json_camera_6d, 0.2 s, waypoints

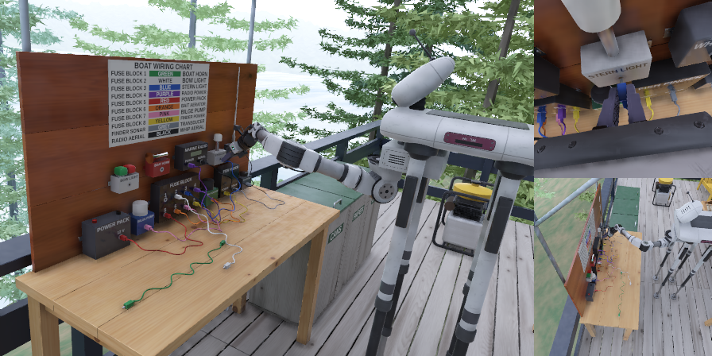R -192 -88 1884, -68 51 54, 50 -21 84, 13. Base. Camera 732, 11 -95 -30
{"arm": {"position": [-0.192, -0.088, 1.884], "rotation": [-0.539, -0.835, 0.111, 0.503, -0.213, 0.837], "gripper": 0.013}, "base": [0.000, 0.000, 0.000]}

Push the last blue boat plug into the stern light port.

{"arm": {"position": [-0.198, -0.091, 1.888], "rotation": [-0.538, -0.836, 0.111, 0.504, -0.213, 0.837], "gripper": 0.000}, "base": [0.000, 0.000, 0.000]}
